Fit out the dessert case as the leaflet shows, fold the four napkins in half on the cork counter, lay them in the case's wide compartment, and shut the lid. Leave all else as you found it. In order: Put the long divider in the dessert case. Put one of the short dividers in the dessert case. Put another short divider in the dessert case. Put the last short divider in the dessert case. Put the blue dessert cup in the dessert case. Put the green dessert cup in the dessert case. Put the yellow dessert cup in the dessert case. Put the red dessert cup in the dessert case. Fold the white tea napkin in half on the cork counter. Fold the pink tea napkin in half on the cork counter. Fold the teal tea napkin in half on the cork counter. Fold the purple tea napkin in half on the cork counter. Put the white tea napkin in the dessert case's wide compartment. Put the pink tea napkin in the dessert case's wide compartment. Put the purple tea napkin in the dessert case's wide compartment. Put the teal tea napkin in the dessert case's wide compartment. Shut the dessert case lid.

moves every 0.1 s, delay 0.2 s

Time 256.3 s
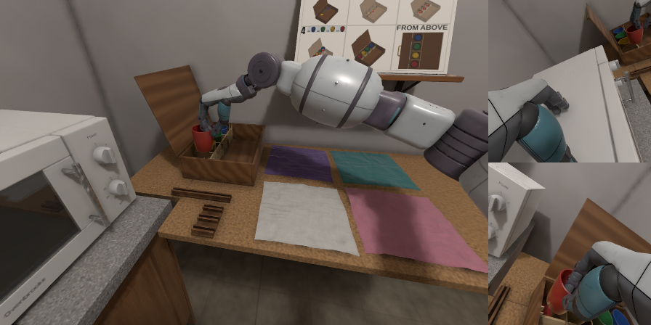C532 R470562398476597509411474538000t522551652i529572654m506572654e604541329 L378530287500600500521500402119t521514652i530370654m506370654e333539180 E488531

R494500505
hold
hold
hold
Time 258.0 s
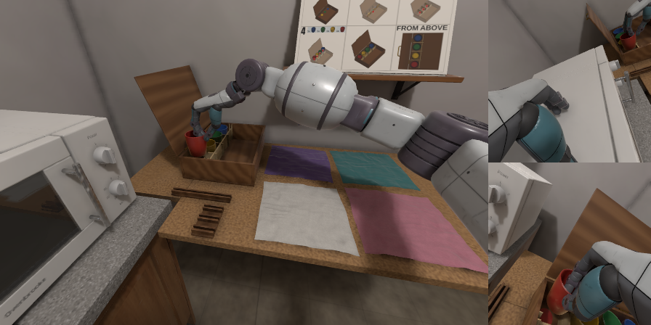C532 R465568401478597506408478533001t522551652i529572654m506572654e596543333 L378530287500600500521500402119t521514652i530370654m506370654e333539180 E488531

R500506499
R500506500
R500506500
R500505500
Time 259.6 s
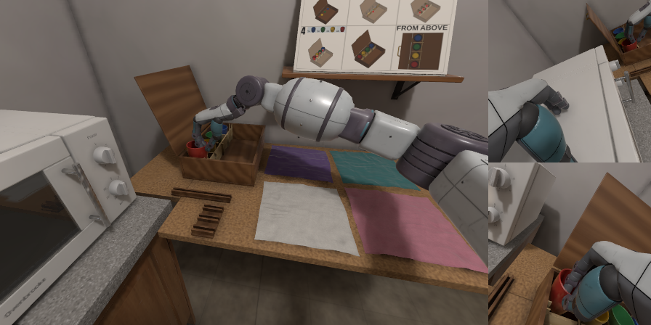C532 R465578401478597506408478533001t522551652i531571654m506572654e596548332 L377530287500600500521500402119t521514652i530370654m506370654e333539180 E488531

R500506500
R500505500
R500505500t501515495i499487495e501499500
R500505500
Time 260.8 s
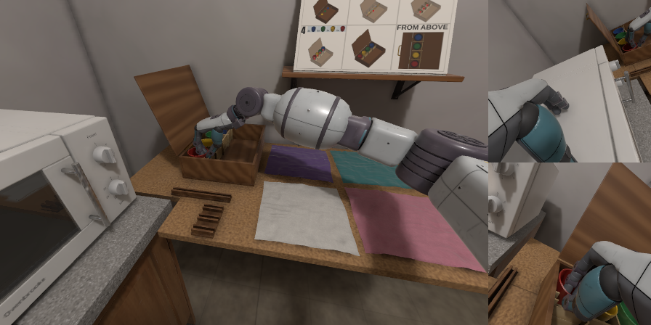C532 R465585401478597506408478533001t522550652i530571654m506572654e597551332 L378529287500600500521500402119t521514652i530370654m506370654e333539180 E488531

R500502500
R501503500
R500499500
hold
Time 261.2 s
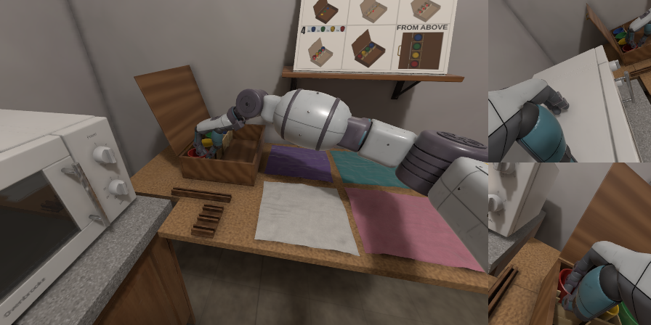C532 R465586401478597506408478533001t522551652i530571654m506572654e597552332 L378529287500600500521500402119t521514652i530370654m506370654e333539180 E488531

hold
R500500500
hold
hold
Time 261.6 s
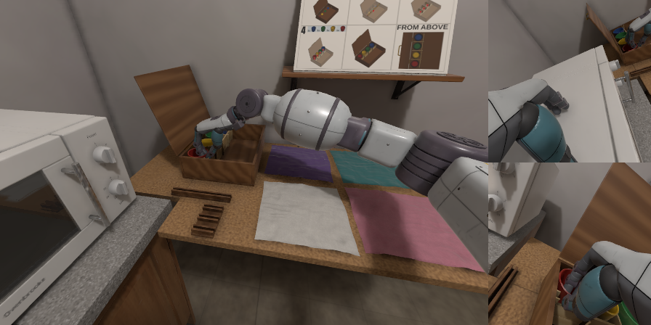C532 R465586401478597506408478533001t522551652i530571654m506572654e597552332 L378529287500600500521500402119t521514652i530370654m506370654e333539180 E488531

Rt501510497i500491497m500495498
R500500500t500502499i500498499m500499499
Rt500499500i500501500m500501500
hold
Rt500499500m500501500
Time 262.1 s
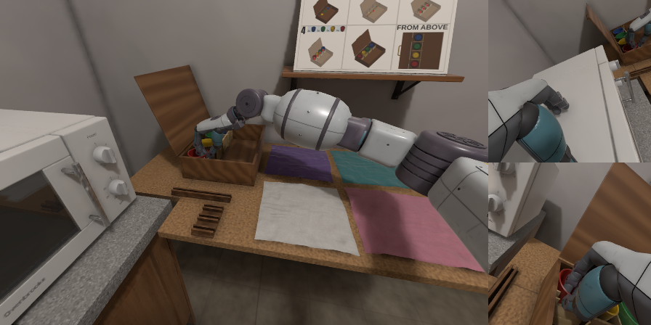C532 R465586401478597506408478533002t522550652i531572654m506573654e597552332 L378529287500600500521500402119t521514652i530370654m506370654e333539180 E488531

Rt500499500i500501500
Rt500496500i500503500m500503500
Rt500495500i500504499m500504499
Rt500495500m500503499
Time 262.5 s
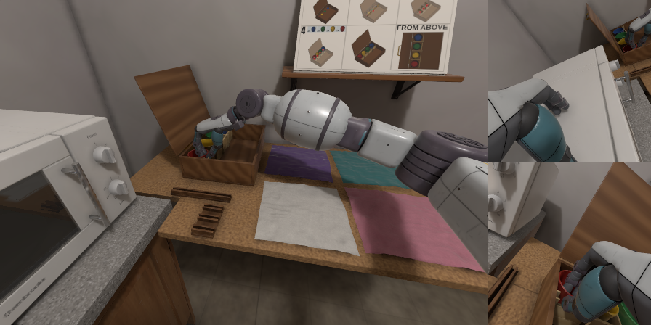C532 R465585401478597506408478533005t522549652i530574654m506575655e597552332 L378529287500600500521500402119t521514652i530370654m506370654e333539180 E488531

Rt500496500i500501500m500500499
Rt500500501i500498500m500498500
Rt500501500
Rt500498501m500499501
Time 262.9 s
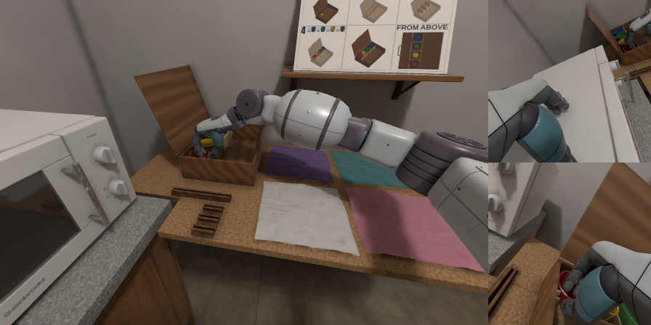C532 R465586401478597506408478533014t522543652i530577654m506578653e597552332 L378529287500600500521500402119t521514652i530370654m506370654e333539180 E488531

Rt500498500i500500501
hold
Rt500498500
Rt500498500i500501500
Rt500498500
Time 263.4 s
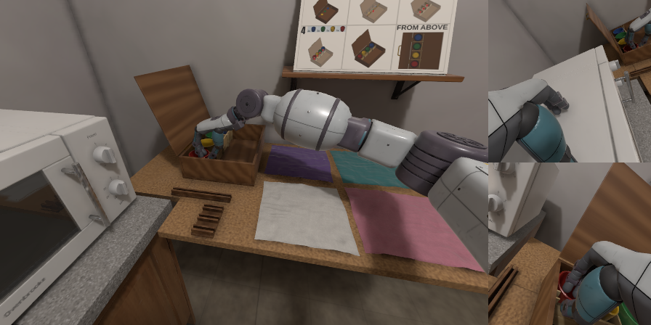C532 R465586401478597506408478533014t521541653i530576655m506576654e597552332 L378529287500600500521500402119t521514652i530370654m506370654e333539180 E488531

Rm499500500
Rt500498500i499501500m499501500
R500498500
R500496500
R500494500m500501500
R500494500
R500494500
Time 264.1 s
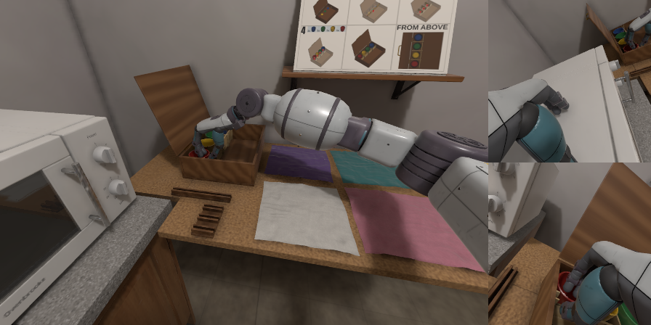C532 R465585401478597506408478533018t521539653i530577655m505577654e597552332 L378529287500600500521500402119t521514652i530370654m506370654e333539180 E488531

R500494500
R500494500
R500494500
R500494500
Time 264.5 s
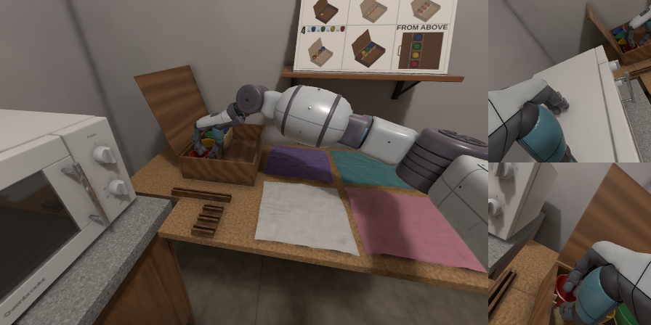C532 R465583401478597506408478533019t521539653i529577655m505578654e597551332 L378529287500600500521500402119t521514652i530370654m506370654e333539180 E488531

R500494500
R500494500
R500494500
R500493500
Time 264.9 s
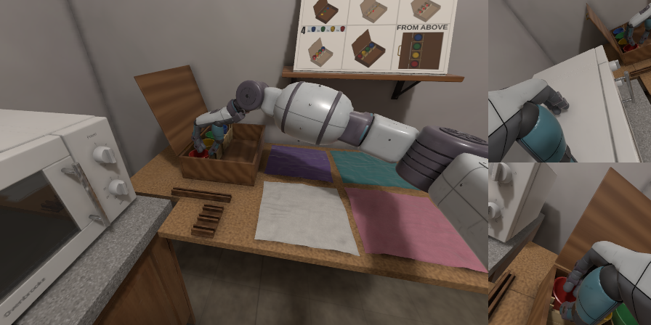C532 R465580401478597506408478533019t521539653i529577655m505578654e597550332 L378529287500600500521500402119t521514652i530370654m506370654e333539180 E488531

R500493500
R500494500
R500494500
R500494500
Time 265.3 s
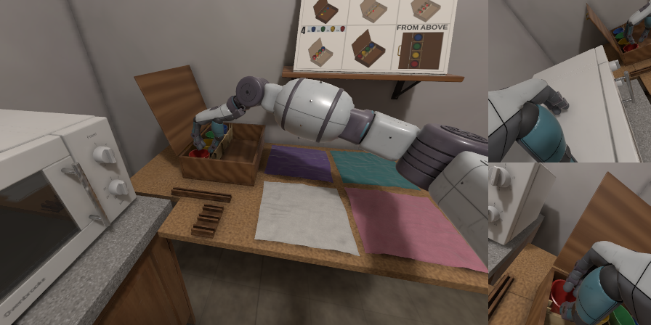C532 R465578401478597506408478533019t521539653i529577655m505578654e596549332 L378529287500600500521500402119t521514652i530370654m506370654e333539180 E488531

R500494500
R500495500
R500495500
R500496500e499494501
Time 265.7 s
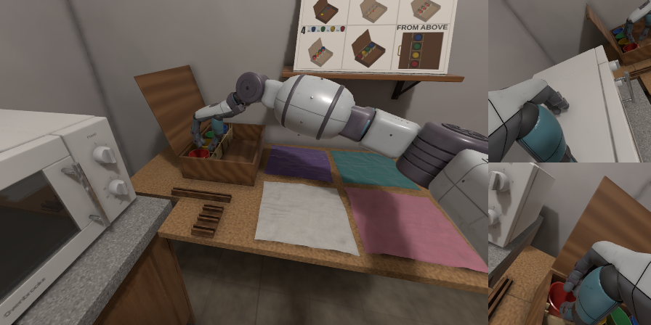C532 R465575401478597506408478533019t521539653i529577655m505578654e596548332 L378529287500600500521500402119t521514652i530370654m506370654e333539180 E488531

hold
hold
hold
R504500496500499499500t500496500i500504500m500503500
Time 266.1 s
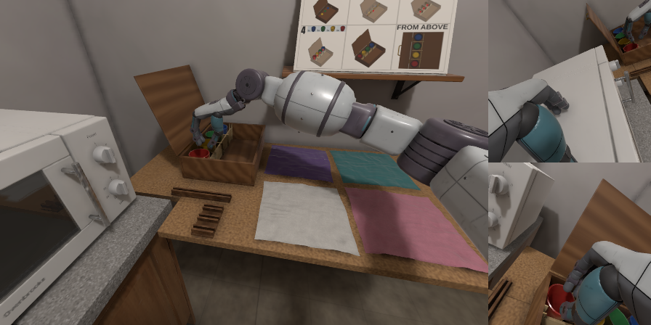C532 R465573401478597506408478533019t521539653i529577655m505578654e596546332 L378529287500600500521500402119t521514652i530370654m506370654e333538180 E488531

R508500491t500493500i500507500m500507500
R515499484500498498500t500492500i500508500m500507500
R521499478499497496500
R526500474499497495500
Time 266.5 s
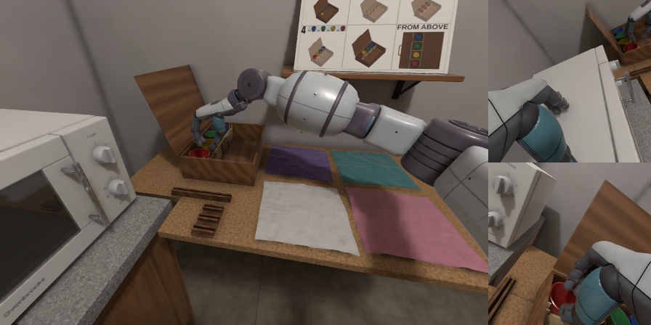C532 R467573398479598506408479532028t521534653i529582655m505582654e598546332 L378529287500600500521500402119t521514652i530370654m506370654e333538180 E488531

R527501472499497495500e526494488
R527501472499496495500e526493487
R527501472499496496500e525495487
R527504474499497496500e525498486
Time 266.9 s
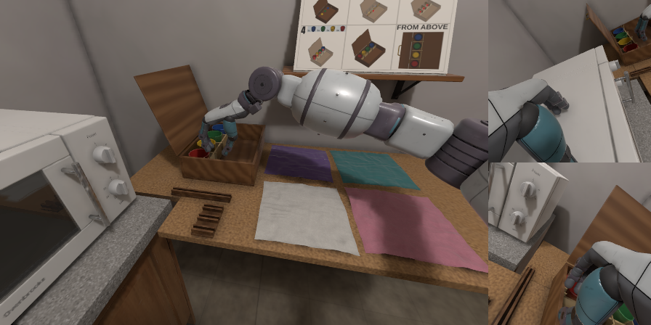C532 R478573388485599504405485529035t521530653i529586655m505585655e607545328 L378529287500600500521500402119t521514652i530370654m506370654e333539180 E488531

R529508475500497496500e525500485
R529510477501497496500
R530514478501497496500
R530515479501497497500
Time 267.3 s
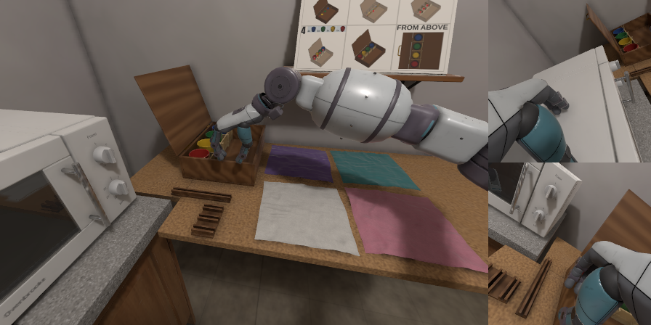C532 R488575379490599504404489525035t521530653i529586655m505585655e618543322 L377529287500600500521500402119t521514652i530370654m506370654e333539180 E488531

R530514479502498497500
R530514479502498497500
R529514479502498497500e525500478
R529516480502497497500
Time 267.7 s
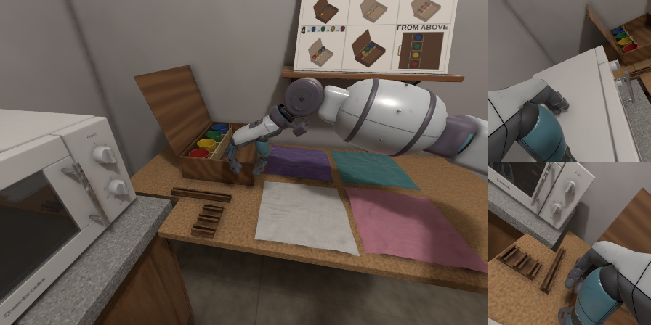C532 R502581369494600508402493521035t521530653i529586655m505585655e630546314 L377529287501600500521500402119t521514652i530370654m506370654e333539180 E488531

R527518482502498497500
R524522485
R519524488500499499500
R514521492
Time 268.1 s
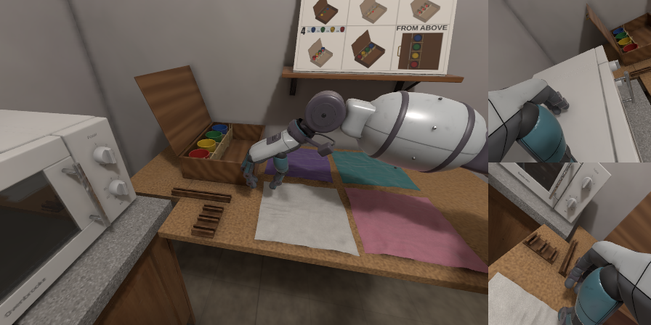C532 R513588361498599511402496518035t521530653i529586655m505585655e640547304 L377530287501600500521500402119t521514652i530370654m506370654e333539180 E488531

R508515496
R503507498
hold
hold
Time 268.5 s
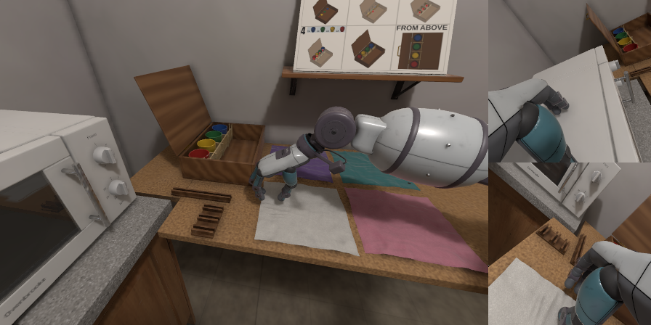C532 R519596358498599511402496517035t521530653i529586655m505585655e645549298 L377530287500600500521500402119t521514652i530370654m506370654e333539180 E488531

R500500500
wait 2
R501501500
R501503500
R502505500
R502506500
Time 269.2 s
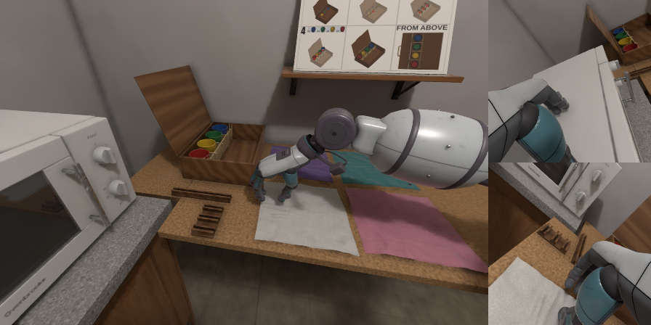C532 R519596358498599511401497517035t521530653i529586655m505585655e646550298 L378530287500600500521500402119t521514652i530370654m506370654e333539180 E488531

R502506500
R502506499
R502506499
R502505500
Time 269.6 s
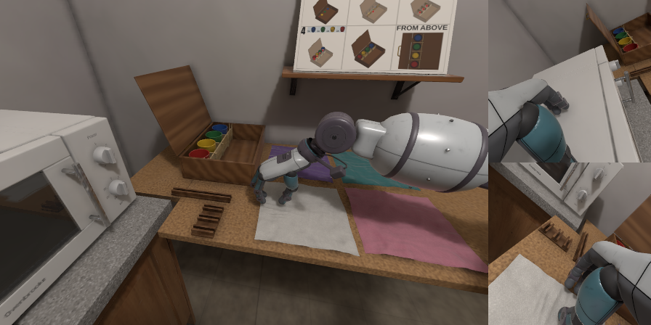C532 R520599358498599511402497517035t521530653i529586655m505585655e646551297 L378530287500600500521500402119t521514652i530370654m506370654e333539180 E488531

R501505500
R501505500
R500504500e502497499
R500503500
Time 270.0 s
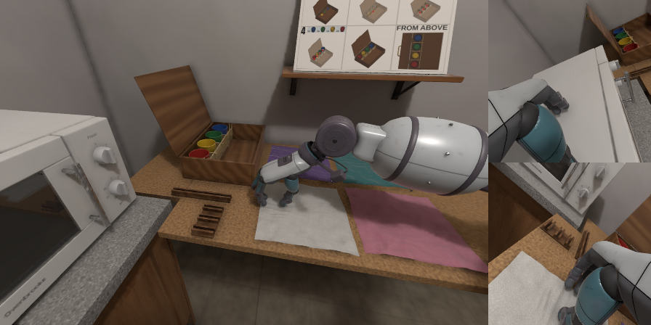C532 R520601358498599511401497517035t521530653i529586655m505585655e647551297 L377530287500600500521500402119t521514652i530370654m506370654e333539180 E488531

R500503500
R500504500
R500504500
R500503500
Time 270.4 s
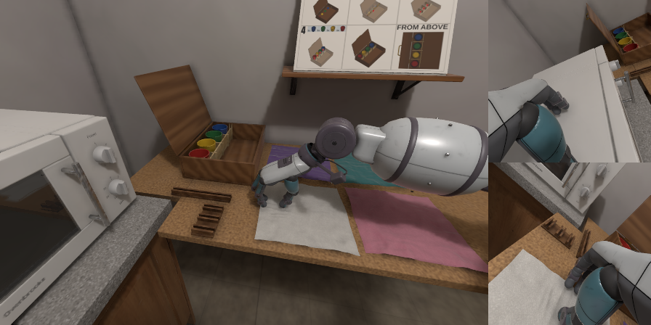C532 R520602358498599511402497517035t521530653i529586655m505585655e647550297 L378529287500600500521500402119t521514652i530370654m506370654e333538180 E488531

hold
R500500500
Rt501500501
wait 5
R500502500500501499500
hold
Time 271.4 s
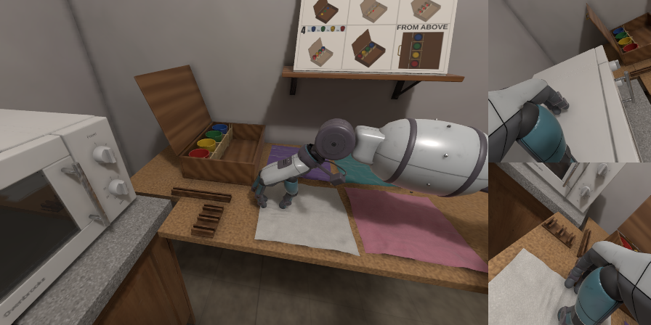C532 R520602358499599511401497517035t521531654i529586655m505585655e647551297 L378529287500600500521500402119t521514652i530370654m506370654e333538180 E488531

R500503500500500498500t501499500
hold
R500503500499500499500
hold
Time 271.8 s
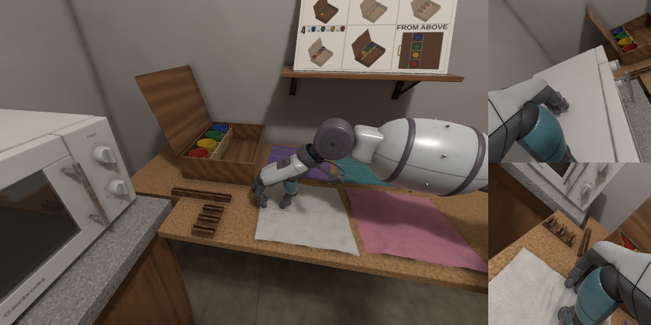C532 R520602358501599511402499517034t521531653i529586654m505585655e646550297 L378529287500600500521500402119t521514652i530370654m506370654e333538180 E488531

hold
Ri501500500
R500503500t501498500
Rt500502500i501498500m500498500
Rt500505499i500498500
Rt501511498i500494499m500497499
R501504500t501517496i500490498m500495498
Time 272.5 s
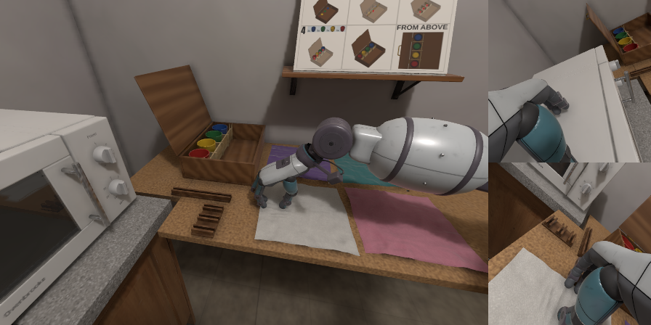C532 R520602358501599510402499517035t521530653i530586654m505585655e646550298 L378529287500600500521500402119t521514652i530370654m506370654e333538180 E488531

Rt502518495i500487497m501494498
Rt501515495i500486496m501494498
R500500500500500500500t501510497i500489497m500495499
Rm500496500
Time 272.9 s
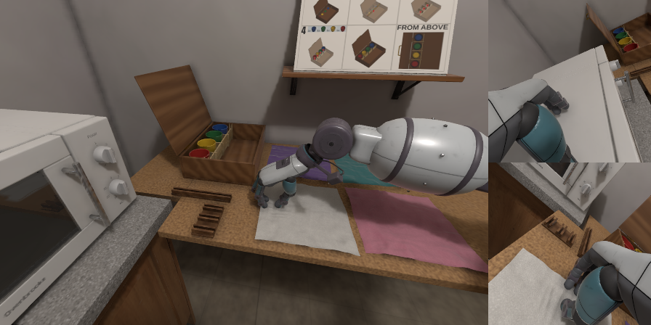C532 R520603358501599510402499518013t523546650i530580653m506580653e646551298 L378529287500600500521500402119t521514652i530370654m506370654e333538180 E488531

Rt500503500i500496500m500497500
Rt500504500i500496500m500497500
Rt500505499i500495499m500497499
R500499500t498487505i500507503m500502502
